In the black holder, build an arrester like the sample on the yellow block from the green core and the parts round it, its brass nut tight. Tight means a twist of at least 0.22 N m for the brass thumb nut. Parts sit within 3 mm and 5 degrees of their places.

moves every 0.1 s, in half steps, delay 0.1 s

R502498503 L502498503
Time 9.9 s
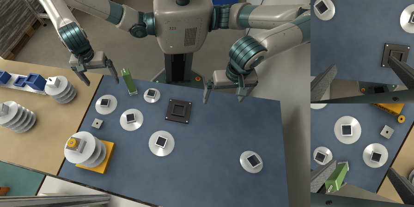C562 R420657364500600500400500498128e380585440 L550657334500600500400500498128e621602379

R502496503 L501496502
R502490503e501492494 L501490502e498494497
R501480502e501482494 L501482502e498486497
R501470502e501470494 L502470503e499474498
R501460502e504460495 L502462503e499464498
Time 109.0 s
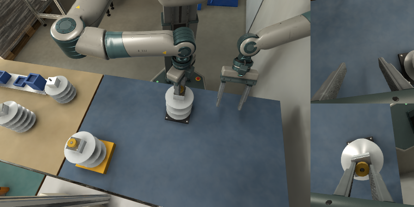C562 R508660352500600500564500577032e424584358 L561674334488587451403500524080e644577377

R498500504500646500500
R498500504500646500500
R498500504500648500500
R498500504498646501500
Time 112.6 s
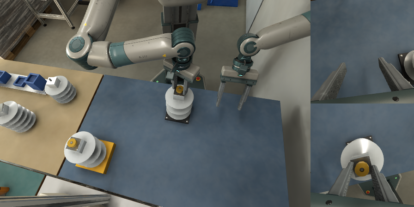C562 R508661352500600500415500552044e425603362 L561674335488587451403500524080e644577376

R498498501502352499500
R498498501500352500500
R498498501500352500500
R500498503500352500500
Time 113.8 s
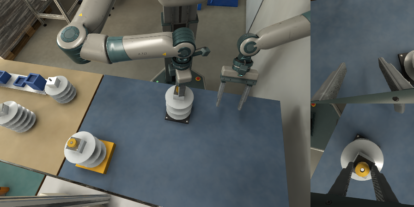C562 R508660352500600500523500403044e424592359 L561674335488587451403500524080e644577377

R498498504502352499500e500478497
R497498502502352499500
R498498501500352500500
R498498501500352500500
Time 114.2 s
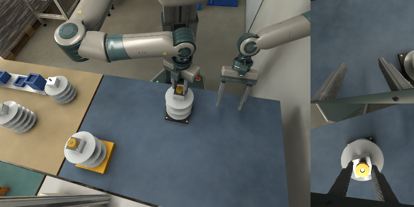C562 R508660352500600501585501448044e424589359 L561674335488587451403500524080e644577377

R500498503500352500500
R498498501500352500500
R498498501502352499500
R500498503502350499500e499484498
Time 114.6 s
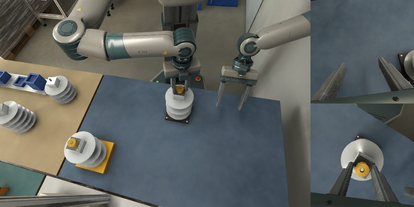C562 R508660352499600500597501523044e425586359 L561674335488587451403500524080e644577376

R500498503502358499500
R500498503500394500500
hold
hold
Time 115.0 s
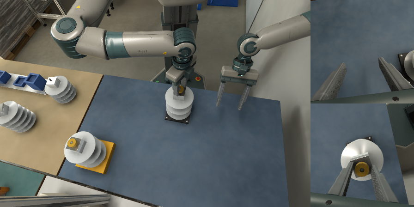C562 R508660352499600500560500580044e425584358 L561674335488587451403500524080e644577376

hold
hold
hold
R498498501500514500460
R498498501500532500460
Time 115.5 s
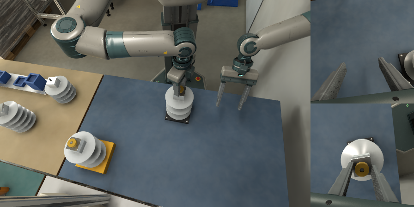C562 R508660352499600500554500584044e425583358 L561674335488587451403500524080e644577376

R498498501499570498461
R498498504499608498500
R500498503499636498500e497514502
R500498503500650500500
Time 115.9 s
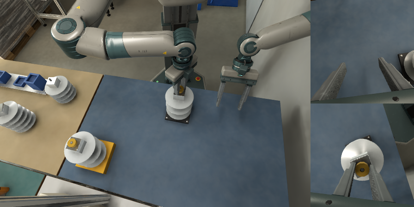C562 R508660352499600500576500566033e425585358 L561674335488587451403500524080e644577376

R500498503500656500500
R500498503500658500500
R500498503500658500500
R498498504498658501500e501518502
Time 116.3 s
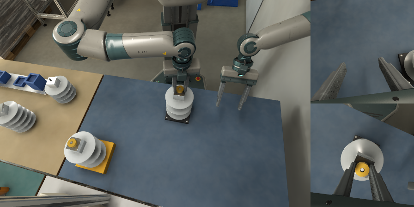C562 R508660352500600500600500491033e424587359 L561674335488587451403500524080e644577376

R498498504498658501500
R498498504498658501500
R500500503500656500500
R498500501500656500500e504518502
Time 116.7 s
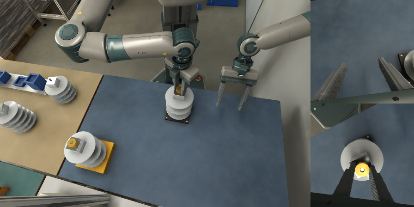C562 R508660352500600500560500420033e424590359 L561674334488587451403500524080e644577377

R500500503500658500500
R498498504500658500500
R498498504500658500500
R498500504500658500500
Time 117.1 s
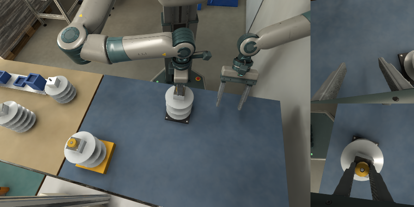C562 R508660352500600500481500402033e424593360 L561674335488586451403500524080e644577377

R500500503501658502500
R500500503501658502500e504518502
R500500503501658502500
R498500504498656501500
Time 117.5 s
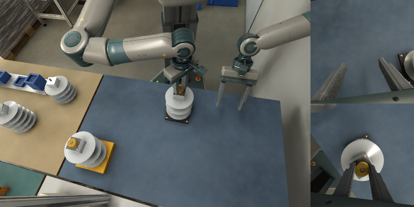C562 R508661352500600500414500449033e424597360 L561674335488587451403500524080e644577377

R498500504498656501500
R498500504500656503500
R500500503501658502500
R500500503501650502500
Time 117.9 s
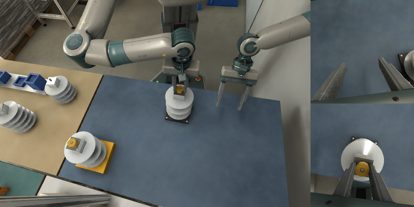C562 R508661352500600500404500529033e424600361 L561674334488587451403500524080e644577377

R498498504500612500500
R498498504500566500500
hold
hold
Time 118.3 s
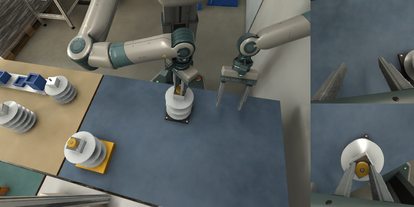C562 R508661352500600500442500581033e425604362 L561674335488587451403500524080e644577377

hold
hold
R500498503500488500511
R500498503500470500500
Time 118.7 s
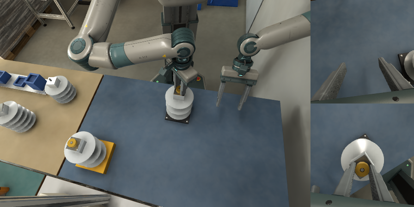C562 R508661352500600500445500584033e425605362 L561674335488587451403500524080e644577377

R500498503500434500500
R498498501500398500500e498476494
R498498501500372500500
R498498501500358500500
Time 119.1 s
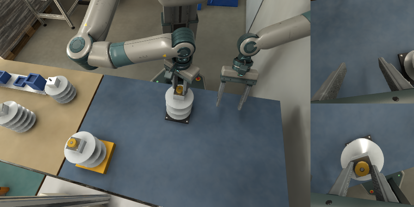C562 R508661352500600500420500560044e425603362 L561674335488587451403500524080e644577377

R498500504502354499500
R498498501502352499500
R498498501500352500500e498472494
R498498501500352500500
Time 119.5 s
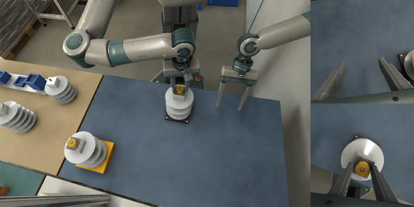C562 R508661352500600500401500487044e424599361 L561674335488587451403500524080e644577377

R498498501500352500500
R500498503500352500500
R500498503500352500500
R498498501500352500500
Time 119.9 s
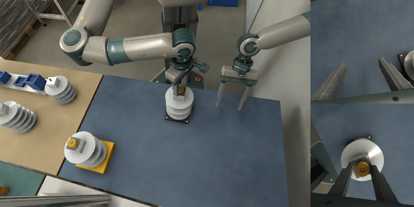C562 R508661352500600500439500420044e424595360 L561674335488587451403500524080e644577377

R500498503500352500500e499474496
R500498503500352500500
R498498504500352500500
R500498503502352499500
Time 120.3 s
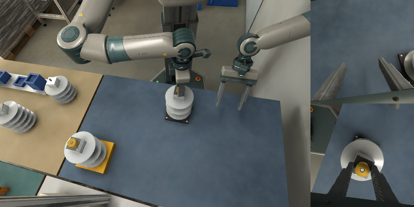C562 R508661352499600500514500401044e424592359 L561674335488587451403500524080e644577377

R497498502502352499500
R498498501500352500500
R498498501499352498500
R500498503499350498500
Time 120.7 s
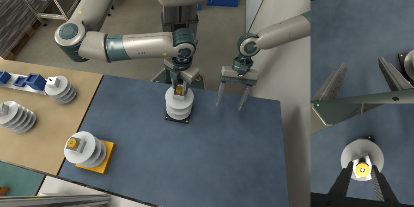C562 R508661352499600500580501440044e424589359 L561674335488587451403500524080e644577377

R500498503500352500500e500480497
R498498501500352500500
R498498501500352500500
R498498501502352499500
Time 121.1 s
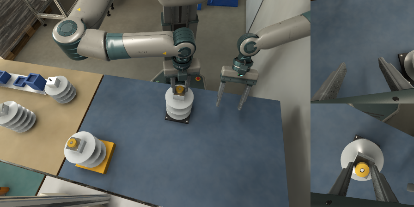C562 R508661352499600500599501514044e424586359 L561674335488587451403500524080e644577377

R500498503502352499500
R500498503502358499500
R500498503500394500500
hold
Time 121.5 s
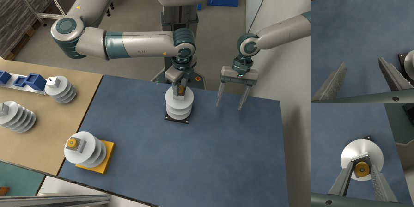C562 R508661352500600500561500579044e425584358 L561674335488587451403500524080e644577376

hold
hold
hold
hold
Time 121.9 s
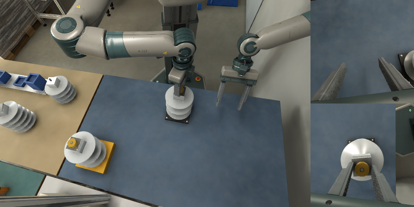C562 R508661352499600500546500589044e425584358 L561674335488587451403500524080e644577376

R497498502500512500460
R497498502500530500460
R497498502500566500467e500500500
R498498504500600500500
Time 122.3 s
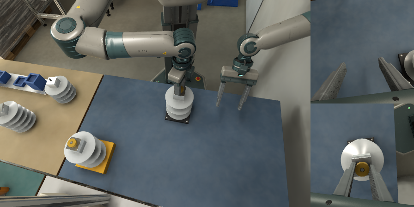C562 R508661352499600500552500585033e425584358 L561674334488587451403500524080e644577376

R498498504500626500500
R500498503500640500500
R500498503500644500500
R500498503498646501500
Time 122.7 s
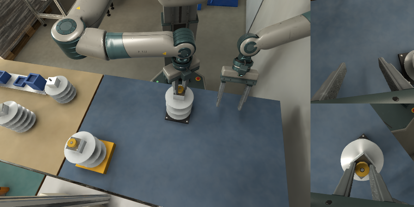C562 R508661352500600501593500537033e424585358 L561674334488587451403500524080e644577377

R498498504498646501500
R498498504498646501500
R498498504498646501500e501514502
R498500501500646500500
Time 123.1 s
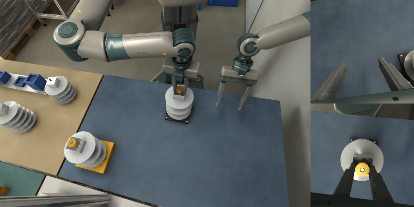C562 R508661352500600500592500461033e424588359 L561674334488587451403500524080e644577377

R498500501500648500500
R500500503500648500500
R500498503500648500500
R500498503501646502500e506518501
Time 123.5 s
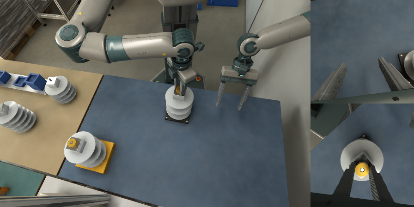C562 R508661352500600500538500408033e424590359 L561674335488587451403500524080e644577377

R500498503501646502500
R500500503501646502500
R500500503500646500500
R500500503500646500500
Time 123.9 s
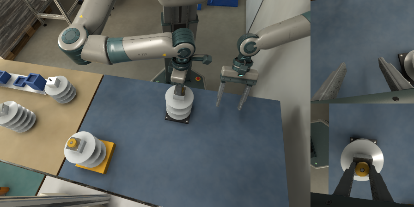C562 R508661352500600500462500407033e424593360 L561674335488587451403500524080e644577376

R500500503500646500500
R500500503498646501500e502520503
R500500503498646501500
R500500503498646501500
